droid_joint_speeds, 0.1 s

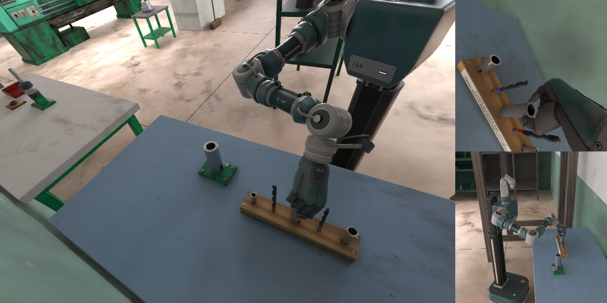R joints 74 11 -80 98 39 -78 34, 547 142 921, 22 -22 -95, 70 71 0, 14, tips 15 27 124, 15 68 125, 7 44 68, -10 40 61, -21 39 55. Torso joints 661. Base. Camera 788 265 1431, -32 -58 -75, -79 60 -13

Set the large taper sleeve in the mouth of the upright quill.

[0.11, 0.02, 0.11, 0.05, 0.19, -0.07, -0.13, 1.00, 0.000, 0.000, 0.000, 0.000, 0.000, 0.000, 0.000, 0.000, 0.000, 0.000, 0.000, 0.000, 0.000, 0.000, 0.000, 0.000, 0.000, 0.000, 0.00]
